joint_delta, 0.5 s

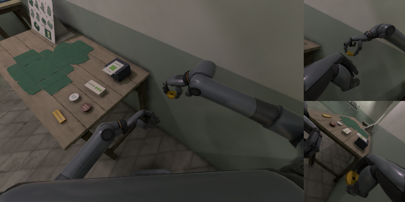R joints 25 59 -42 123 54 -56 10, 513 -126 887, 0 0 -100, 66 75 0, 41, tips 17 17 123, 26 74 125, 6 74 124, -14 43 56. L joints -16 30 -32 128 71 -36 11, 358 -34 865, -24 -88 -41, -93 32 -15, 11, tips 17 -33 123, 25 -60 124, 6 -60 125, -13 -40 67. Torso joints 664. Base. Head -3 56. Camera 121 -4 1407, 56 -3 -83, -5 -100 0

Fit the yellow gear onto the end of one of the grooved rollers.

R497498495496494506498485t501515498i499492499m500492498r500500500 L499500500492511503486499t500500500i500500500m500500500r500500500 T554 E500500
